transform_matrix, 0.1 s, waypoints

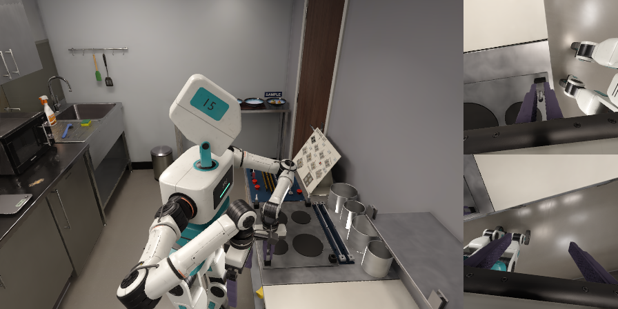R 329 -330 311, 0 0 -100, 0 -100 0, 128. L 337 26 52, 0 -1 -100, -92 -39 1, 15. Base. Camera 506 -867 1046, -31 82 -47, 94 35 -1
right matrix: 1.000 0.000 0.001 0.329 0.000 -1.000 0.002 -0.330 0.001 -0.002 -1.000 0.311; gripper: 0.128
left matrix: 0.391 -0.920 -0.004 0.337 -0.920 -0.391 -0.007 0.026 0.005 0.007 -1.000 0.052; gripper: 0.015
base: 0.000 0.000 0.000

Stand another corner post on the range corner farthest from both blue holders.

right matrix: 1.000 0.000 0.001 0.329 0.000 -1.000 0.002 -0.331 0.001 -0.002 -1.000 0.311
left matrix: 0.384 -0.923 -0.004 0.337 -0.923 -0.384 0.001 0.026 -0.002 0.004 -1.000 0.051; gripper: 0.040
